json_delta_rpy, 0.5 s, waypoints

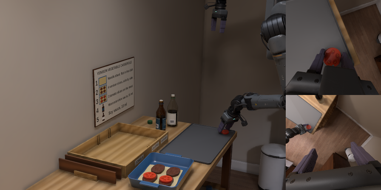R 446 -300 565, 6 2 -100, 71 -70 3, 94. L 308 -58 31, 41 -27 -87, -54 -84 0, 48. Base. Camera -175 1927 790, 43 -86 -27, -89 -45 0

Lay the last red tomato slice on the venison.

{"right": {"position": {"x": 0.0, "y": 0.2, "z": 0.0}}, "left": {"position": {"x": 11.9, "y": 49.3, "z": 47.8}, "rotation": {"roll": 0.0, "pitch": 0.0, "yaw": 2.3}, "grip": 0.50}, "base": {"forward": 0.1, "left": 0.0, "turn_left": 0.0}}
